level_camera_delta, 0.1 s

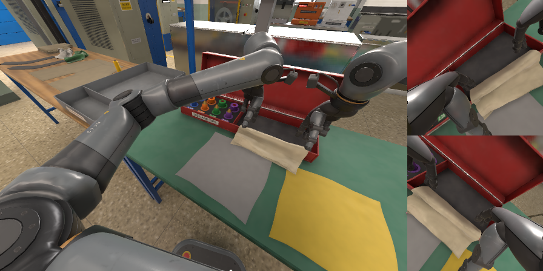R 319 314 288, -22 91 -36, 46 42 78, 96, tips 17 -13 122, 29 107 123, 6 107 125, -13 40 67. L 162 317 381, -21 90 -38, -46 -43 -78, 96, tips 17 12 122, 29 -106 123, 6 -107 124, -13 -40 66. Base. Head 14 46. Camera 417, 0 72 70, 100 0 0

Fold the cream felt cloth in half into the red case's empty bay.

R498502497t500500500i500500500m500501499r500501500 L498502498t500500500i500500500m500500500r500500499
